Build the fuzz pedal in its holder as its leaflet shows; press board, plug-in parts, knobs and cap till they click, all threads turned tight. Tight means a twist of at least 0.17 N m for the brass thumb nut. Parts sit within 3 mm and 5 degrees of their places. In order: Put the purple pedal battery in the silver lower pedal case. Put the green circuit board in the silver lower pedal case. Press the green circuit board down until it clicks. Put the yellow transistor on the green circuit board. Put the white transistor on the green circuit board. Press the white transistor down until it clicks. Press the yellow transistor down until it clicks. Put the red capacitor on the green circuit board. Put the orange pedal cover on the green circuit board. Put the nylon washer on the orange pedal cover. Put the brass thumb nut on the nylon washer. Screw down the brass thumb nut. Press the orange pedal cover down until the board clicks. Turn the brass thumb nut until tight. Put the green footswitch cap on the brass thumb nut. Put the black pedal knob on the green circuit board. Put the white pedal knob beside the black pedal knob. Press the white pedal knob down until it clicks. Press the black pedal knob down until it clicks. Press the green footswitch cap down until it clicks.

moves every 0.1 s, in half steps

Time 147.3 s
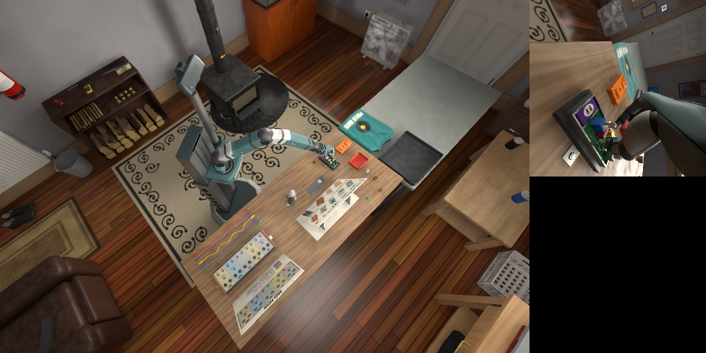C565 R592874453533586462575501566011t514529624i515566626m507544567e481782442

R500492500t502482501i500517500m499500505
R500480500t501478500i500522500m499501504
R500472500t500482500m500500502
R498472496m500499503
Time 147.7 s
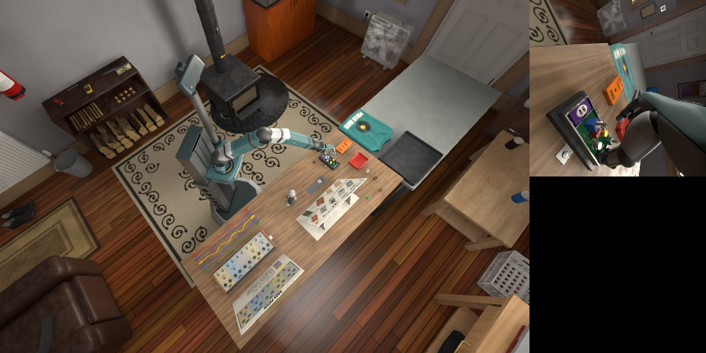C565 R592870453533586462575501566041t515509625i515586626m506544571e480780441

R480472482502504500500m500499503
R461468465506510497500m500500502
R446462450508514497500
R437458439508516497500
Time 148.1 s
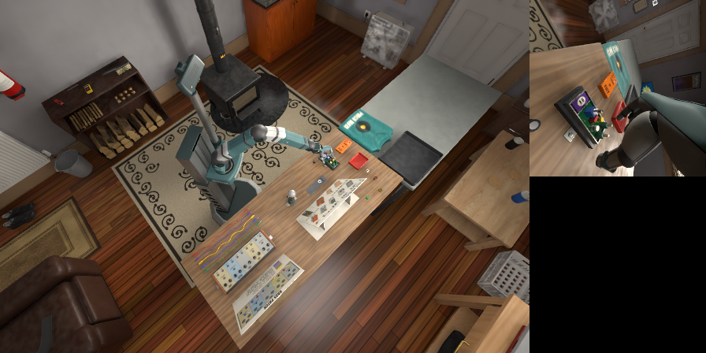C565 R583861445532587463580497560046t515505625i515588626m506543574e474770438

R432462434508518497500
R430464434510520499500
R430468432510520499500
R428472430508520499500
